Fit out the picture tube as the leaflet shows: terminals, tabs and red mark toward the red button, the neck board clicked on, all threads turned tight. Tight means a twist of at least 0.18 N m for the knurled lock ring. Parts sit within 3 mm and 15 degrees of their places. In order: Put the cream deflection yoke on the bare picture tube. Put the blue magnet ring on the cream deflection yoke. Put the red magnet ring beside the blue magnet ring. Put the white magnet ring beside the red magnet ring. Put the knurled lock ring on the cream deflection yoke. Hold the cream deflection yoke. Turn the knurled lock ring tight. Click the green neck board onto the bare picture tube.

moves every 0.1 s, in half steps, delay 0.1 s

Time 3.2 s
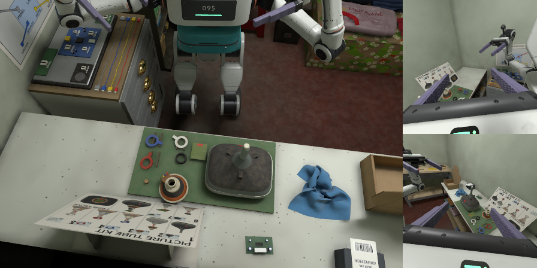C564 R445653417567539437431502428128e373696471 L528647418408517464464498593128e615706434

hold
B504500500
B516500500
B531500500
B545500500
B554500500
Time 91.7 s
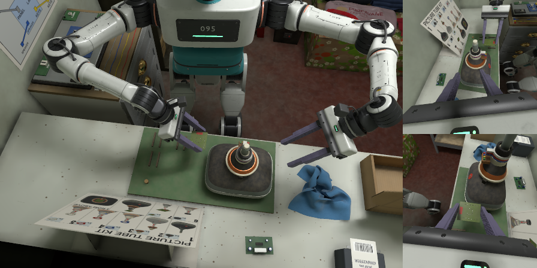C564 R496726352558581490484499401065e393670397 L558699327432573490486500599060e625664404

R497396476
R497402462
R508414446 L500500500
R524428439
R553434462500500502500
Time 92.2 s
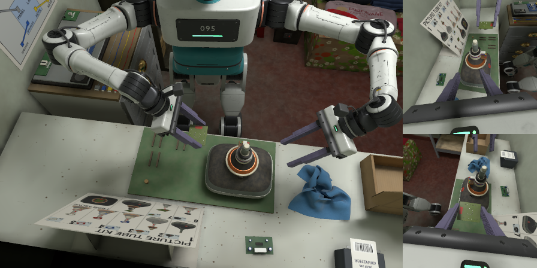C564 R497700342558581491484500401065e399659395 L558699327432573490486500599060e625664404

R576436491
R592444501498500500500e575458479
R598460491e585466479
R595482473
R587498461
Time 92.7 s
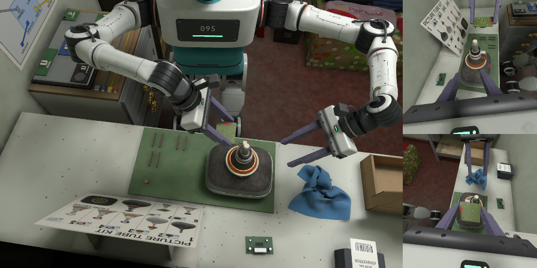C564 R519686337557582492485500401065e420649387 L558699327432573490486500599060e625664404

R563504464
R537504477
R516502487
hold
hold
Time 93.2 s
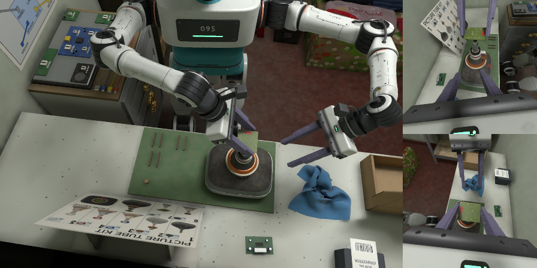C564 R532686331557581491485500401065e437650383 L558699327432573490486500599060e625664404

hold
R502510500
R502518500
R502520500
R500518498
R500518500
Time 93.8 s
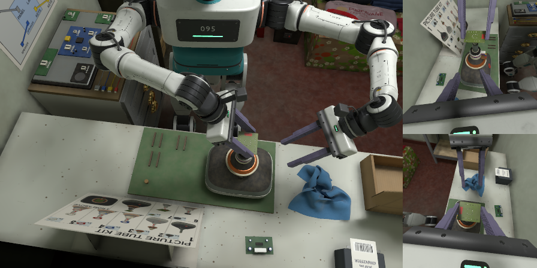C564 R532689331558581491485500401065e436651383 L558699327432573490486500599060e625664404

R500518500
R500516500
R500518500
R500524500
R500528500
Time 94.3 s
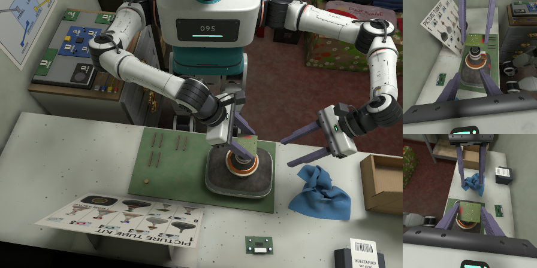C564 R532692331558581490484499401065e435653382 L558699327432573490486500599060e625664404

R500530500
R500528500
R500520500
R500514500
R500506500
R500500500
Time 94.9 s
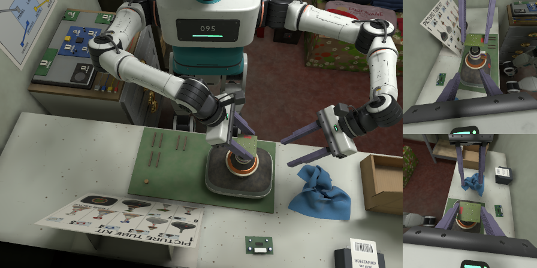C564 R532692330558581490484499401065e434653382 L558699327432573490486500599060e625664404

R500498500
hold
hold
R500496500
R500494500
hold
hold
R500494500502500500517
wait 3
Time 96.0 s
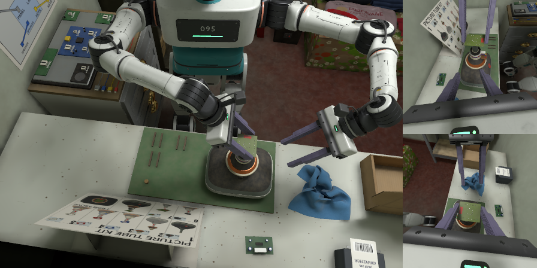C564 R532692330558581490484499401065e435653382 L558699327432573490486500599060e625664404

hold
hold
R494498502
R486488502
R470476505
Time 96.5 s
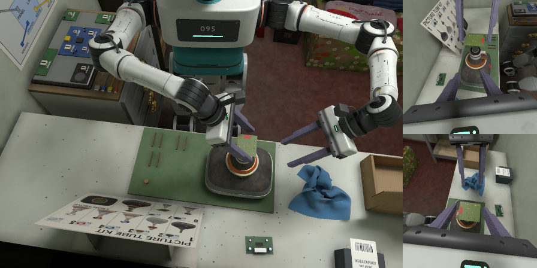C564 R531691331558581491484500401082e435652382 L558699327432573490486500599060e625664404

R452466508
R436462510
R428464510
R424468511
R426468511e451486522
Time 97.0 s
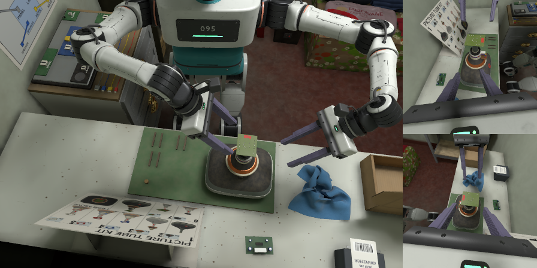C564 R516682333558581490484499401082e424650386 L558699327432573490486500599060e625664404

R438472510
R458482507
R478490503
R490498500
hold
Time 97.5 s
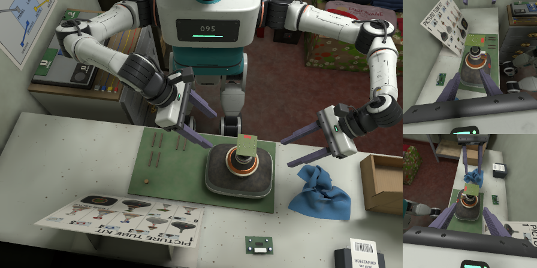C564 R504677335558581491484500401082e414648390 L558699327432573490486500599060e625664404

hold
hold
R502500500
hold
hold
hold
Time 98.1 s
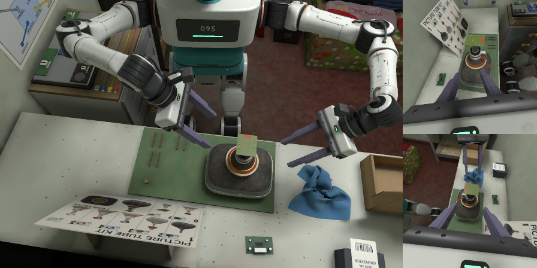C564 R504677335558581491484500401082e414648390 L558699327432573490486500599060e625664404

hold
hold
hold
hold
hold
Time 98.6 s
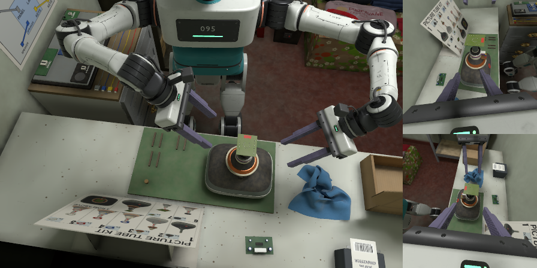C564 R504677335558581491484500401082e414648390 L558699327432573490486500599060e625664404

done
